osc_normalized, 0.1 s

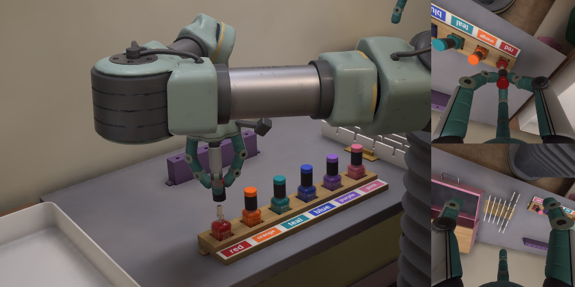R 432 -129 300, 0 0 -100, 0 100 0, 142, tips 0 -82 147, 71 41 147, -71 41 147. L 340 396 125, 0 0 -100, -92 39 0, 16, tips 0 16 145, 15 -8 145, -14 -8 145. Base. Camera -531 749 616, 85 -34 -41, -40 -91 -6

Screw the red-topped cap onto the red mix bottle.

[0.000, 0.000, 0.000, 0.000, 0.000, 0.000, -1.00, 0.000, 0.000, 0.000, 0.000, 0.000, 0.000, 0.000, 0.000, 0.000, 0.000, 0.000, 0.000, 0.000, 0.000, 0.000, 0.98, 0.000, 0.000, 0.000, 0.000, 0.000, 0.000, 0.000, 0.000, 0.000, 0.000, 0.000, 0.000]
